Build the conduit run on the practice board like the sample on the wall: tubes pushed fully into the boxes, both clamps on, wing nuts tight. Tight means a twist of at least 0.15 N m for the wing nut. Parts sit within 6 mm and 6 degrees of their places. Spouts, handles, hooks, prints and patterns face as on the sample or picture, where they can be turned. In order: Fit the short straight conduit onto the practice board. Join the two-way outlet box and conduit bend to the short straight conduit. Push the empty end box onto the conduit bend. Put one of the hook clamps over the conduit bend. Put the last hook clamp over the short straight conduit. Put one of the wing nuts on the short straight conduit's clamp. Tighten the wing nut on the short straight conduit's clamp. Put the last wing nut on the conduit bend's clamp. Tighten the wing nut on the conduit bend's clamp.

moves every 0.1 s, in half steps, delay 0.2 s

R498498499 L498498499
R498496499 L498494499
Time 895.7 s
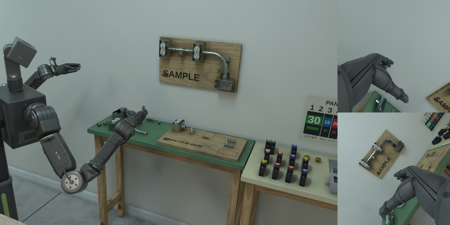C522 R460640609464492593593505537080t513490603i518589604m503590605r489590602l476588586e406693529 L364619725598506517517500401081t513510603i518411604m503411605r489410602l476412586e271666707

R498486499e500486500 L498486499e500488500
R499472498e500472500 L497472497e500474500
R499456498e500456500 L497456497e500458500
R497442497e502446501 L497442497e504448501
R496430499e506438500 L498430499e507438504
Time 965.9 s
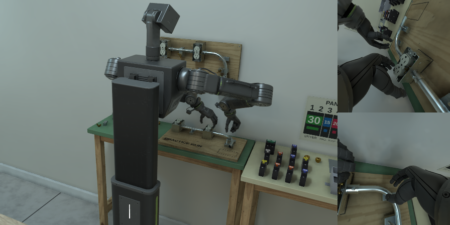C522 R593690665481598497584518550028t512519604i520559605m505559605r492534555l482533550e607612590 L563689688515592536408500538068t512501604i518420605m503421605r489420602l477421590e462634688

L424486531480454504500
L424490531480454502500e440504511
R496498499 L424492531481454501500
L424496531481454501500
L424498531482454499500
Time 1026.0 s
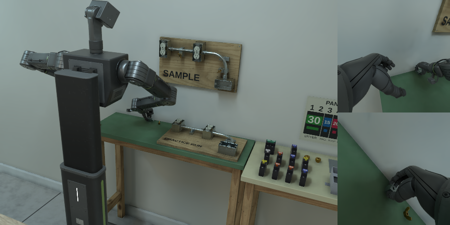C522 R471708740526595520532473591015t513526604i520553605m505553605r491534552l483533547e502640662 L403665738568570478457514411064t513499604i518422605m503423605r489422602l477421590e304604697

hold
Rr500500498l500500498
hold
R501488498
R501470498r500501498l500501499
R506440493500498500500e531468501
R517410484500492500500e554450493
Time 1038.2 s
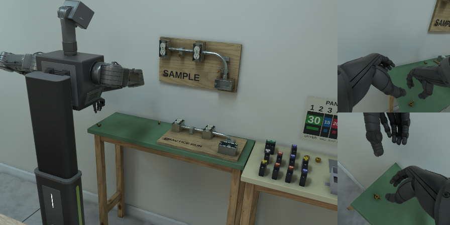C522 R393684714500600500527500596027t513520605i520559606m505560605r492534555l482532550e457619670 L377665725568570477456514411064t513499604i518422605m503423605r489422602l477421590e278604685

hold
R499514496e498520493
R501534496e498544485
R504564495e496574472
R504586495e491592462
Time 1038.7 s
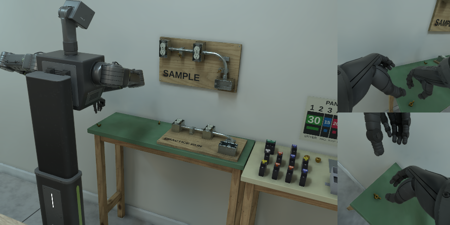C522 R393685714500600500527500596027t513520605i520559606m505560605r492534555l482532550e457620670 L377665726568570477456514411064t513499604i518422605m503423605r489422602l477421590e278604685

R504598495e485600454
R502598494e479596450
R502582494e481580452
R502560494e483562459
R501536496e490540472
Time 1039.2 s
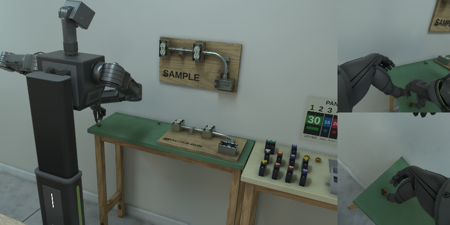C522 R393703714500600500527500596027t513520605i520559606m505560605r492534555l482532550e455637662 L378665726568570477456514411064t513499604i518422605m503423605r489422602l477421590e279604685

R503518497
hold
hold
hold
R501498498500498500500
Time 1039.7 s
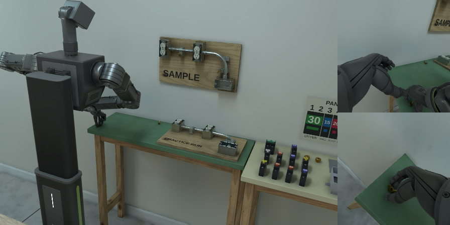C522 R393709714500600500527500596027t513520605i520559606m505559605r492534555l482532550e453645657 L378665726568570477456514411064t513499604i518422605m503423605r489422602l477421590e279604685

Ri500500499
Rt500506500i500493500m500495500
Ri500494500
R501498496t500506500m500495500
Rt500506500i500493500m500495500
Rt500505500m500495500
Rt500505500i500493500m500495500
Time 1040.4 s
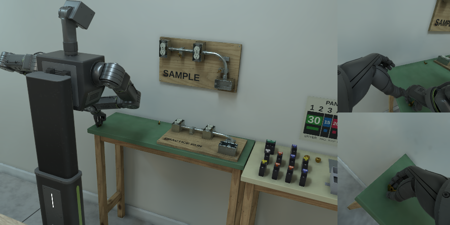C522 R393709714500600500526500597016t513526605i520553606m505554605r492534555l482532550e453645657 L378665726568570477456514411064t513499604i518422605m503423605r489422602l477421590e279604685

Ri500493500m500494500
Rt500504499i500497499m500499499
Rt501509497i499496498m500498498r500500499l500501499
Rt501514495i498495497m500496497r500500497l500500498
Rt501513495i499497497l501500498
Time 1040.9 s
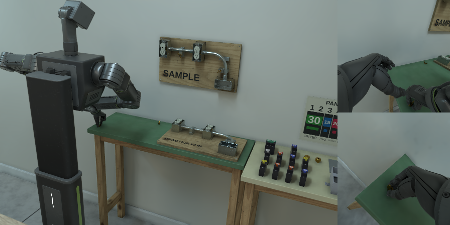C522 R393709714500600500526500597007t512528605i520546607m505550605r492534555l482532550e453645657 L378665726568570477456514411064t513499604i518422605m503423605r489422602l477421590e279604685

Rt502510497m500497499l501500498
Rr500500498l501500498
Rm500496498r500500498l500500498
Ri499495498r500500498l500500498
hold
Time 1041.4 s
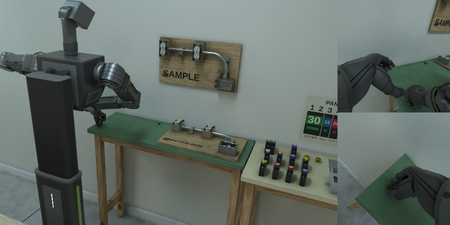C522 R393709714500600500526500597006t513530604i520548605m505551605r492534552l483533547e453645657 L378665726568570477456514411064t513499604i518422605m503423605r489422602l477421590e279604685

Rm499495498r500500498l500500498
Rt502510497r500500498l500501498
hold
R503498497i498494498r499501498
Rl500501499
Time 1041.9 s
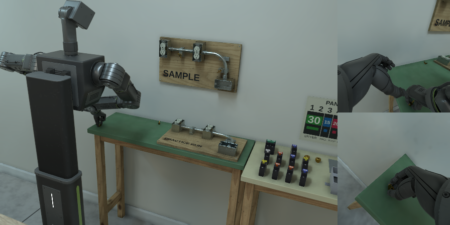C522 R393709714500600500526500597006t513530604i520548605m505550605r492534549l482533544e453645657 L378665726568570477456514411064t513499604i518422605m503423605r489422602l477421590e279604685

hold
Rt501511496r500501499
Ri499493498l500501500
Rr500501499
R501496498
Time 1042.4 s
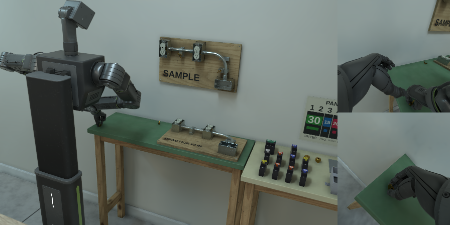C522 R393709714500600500526500597006t513530604i520548605m504550605r491535547l482534543e453645657 L378665726568570477456514411064t513499604i518422605m503423605r489422602l477421590e279604685

R501480498t501511496m500495498r500501500e501502496
R503458497500502500500i498493497
R516424494502506501500e530442532
R538402491502512501500e549374567
R576404483500522500500e563332575
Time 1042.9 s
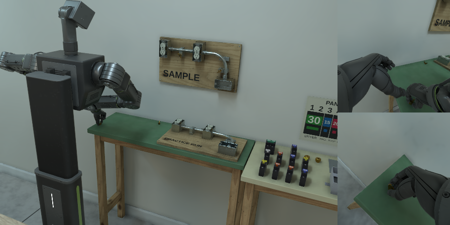C522 R394705714500600500526500596006t513530604i520547606m504550605r492536547l482535543e454645657 L378665726568570477456514411064t513499604i518422605m503423605r489422602l477421590e279604685

R609422476498532499500e569330554
R632446471496540499500e572360524
R643464468498544499500e573390501
R648480467498546499500e574424483
R650490468499546498500e575440472
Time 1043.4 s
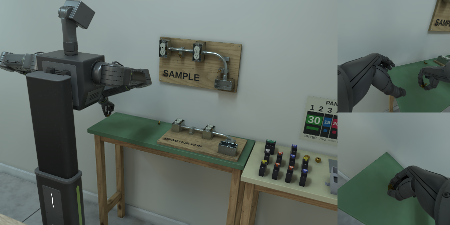C522 R410690710499600501543500590006t512530604i520547605m504550605r492536547l482535543e466618667 L378665726568570477456514411064t513499604i518422605m503423605r489422602l477421590e279604685

R649496470498546499500e565438471
R649500470498546499500e556432473
R649500470498546499500e556440467
R650498468499546498500e564460454
R650498468499546498500e569476443
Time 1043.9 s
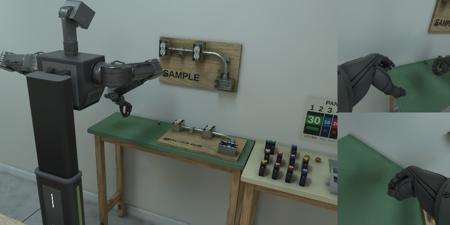C522 R440688704499600500569500573006t512530604i520547605m504550605r492536547l482535543e481604662 L378665726568570477456514411064t513499604i518422605m503423605r489422602l477421590e279604685

R650498468501546498500e569486437
R648498467500546500500e563488435
R647500469500546500500e559490434
R645498468500546500500e552492436
R645500468501544498500e549498435
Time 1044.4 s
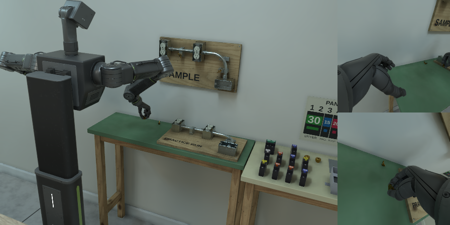C522 R469688698500600500588500548006t512530604i520547605m504550605r492536547l482535543e494598651 L378665726568570477456514411064t513499604i518422605m503423605r489422602l477421590e278604685

R645498468499544498500e545506434
R645498468499544498500e539508439
R645498468500546500500e531506445
R646500466500546500500e525504453
R645500468500546500500e518506461
